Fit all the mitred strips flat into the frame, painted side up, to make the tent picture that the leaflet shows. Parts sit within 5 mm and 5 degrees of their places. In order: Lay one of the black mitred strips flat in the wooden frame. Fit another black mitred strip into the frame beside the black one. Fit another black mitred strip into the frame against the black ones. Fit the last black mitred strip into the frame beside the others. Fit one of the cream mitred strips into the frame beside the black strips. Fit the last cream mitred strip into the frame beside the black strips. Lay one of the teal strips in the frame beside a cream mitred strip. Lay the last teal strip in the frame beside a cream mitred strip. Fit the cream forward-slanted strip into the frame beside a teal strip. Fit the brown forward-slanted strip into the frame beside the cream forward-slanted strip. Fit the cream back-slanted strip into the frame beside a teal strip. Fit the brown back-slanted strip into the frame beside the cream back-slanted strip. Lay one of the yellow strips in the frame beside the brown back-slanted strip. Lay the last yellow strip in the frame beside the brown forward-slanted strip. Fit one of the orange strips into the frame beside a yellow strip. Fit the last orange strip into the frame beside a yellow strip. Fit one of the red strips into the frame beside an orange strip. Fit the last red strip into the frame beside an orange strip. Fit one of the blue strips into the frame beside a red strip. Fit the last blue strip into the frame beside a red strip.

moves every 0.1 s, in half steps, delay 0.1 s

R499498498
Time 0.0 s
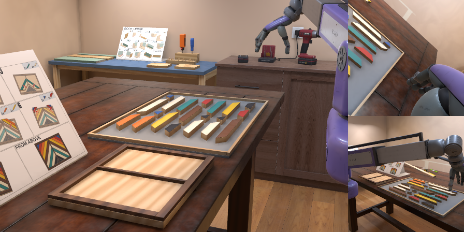C515 R594546657500600500406500533093t515490622i521603619m504605623r487605619l472601598e621500627

Rm500499500
Ri498500500m500485501r500493502l500498501
Ri496500500m500461494r500464501l501481507
Ri495500500m501442477r501441485l504457503
Rm502447465r503438464l509439482
Rm502468470r505460461l509450468
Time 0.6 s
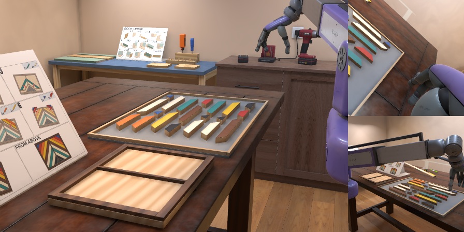C515 R594546657500600500406500533075t515490622i517603619m505557612r487559616l473573605e621500627

Ri499500500m501488483r503483471
Rm501497493l503492483
hold
Rr500499498 B495498500
Rr500500498l501500498 B484493500
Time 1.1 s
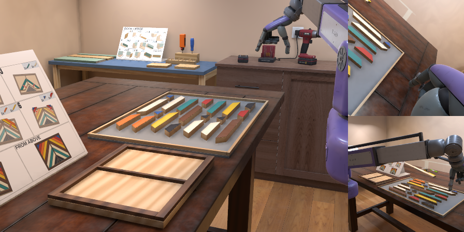C515 R594546657500600500406500533065t515490622i516603619m506537587r491532580l481533572e621500627

B469487500
Rl501500499 B458483500
B453481500
B455482500
B464485501
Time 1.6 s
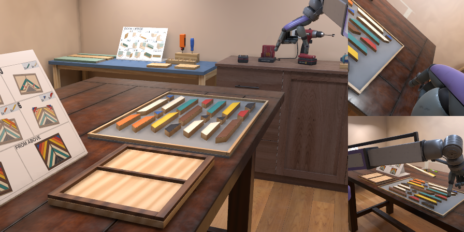C515 R612546658500600500406500533065t515490622i516603619m506537587r491532578l481533571e639500628

B478491501
hold
hold
hold
hold
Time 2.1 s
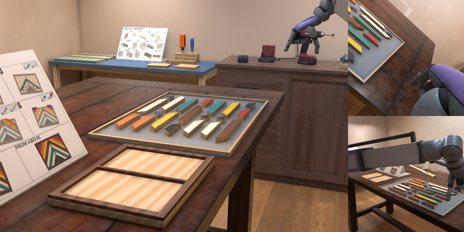C515 R622546658500600500405500533065t515490622i516603619m506537587r491532578l482533571e649500628

R492502490500508500500t500502500i500499500
R479508478499520498500t500505500i500496501
R467518466499532498500t500508500i500493502
R457528457499542498500t500510500i499491503
R446538444499554496500t500510499i499490502
